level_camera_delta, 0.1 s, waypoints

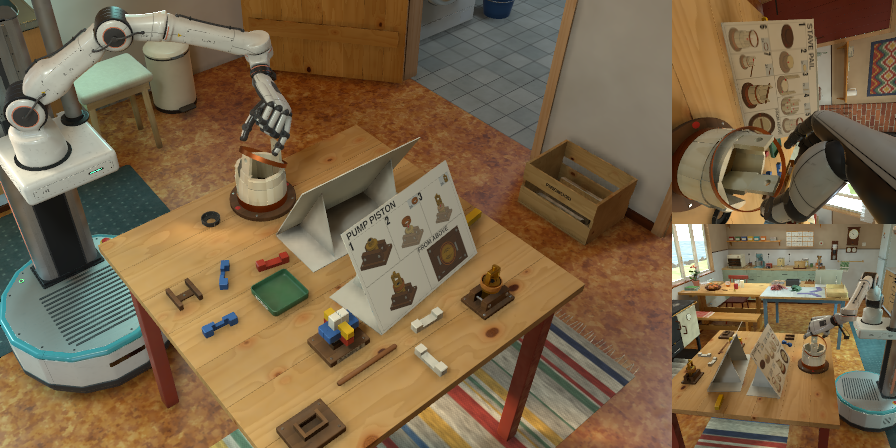R -225 1245 1718, -41 72 -56, 81 0 -59, 67, tips 21 6 177, 22 127 178, 9 62 105, -14 57 93, -30 56 84. Base. Camera 1464, 0 68 74, 100 0 0

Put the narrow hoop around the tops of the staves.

R500501500500500500499t500500500i500500500m500500500l500500500 B500500500
